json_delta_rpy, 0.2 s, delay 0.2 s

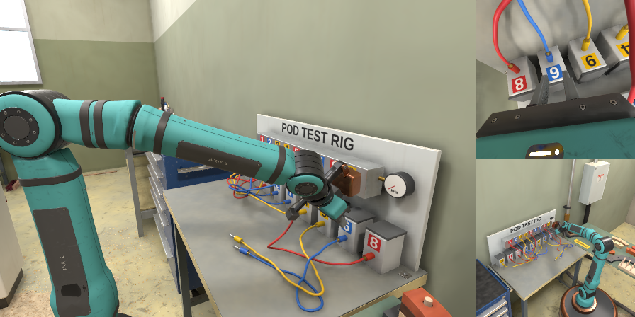R 585 -340 111, 66 -10 -75, 30 94 14, 27. Camera -61 -607 479, 68 68 -28, 70 -71 -2

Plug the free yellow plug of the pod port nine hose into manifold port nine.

{"arm": {"position": {"x": -12.2, "y": 11.0, "z": 33.8}, "rotation": {"roll": -0.8, "pitch": 0.6, "yaw": 8.2}}}
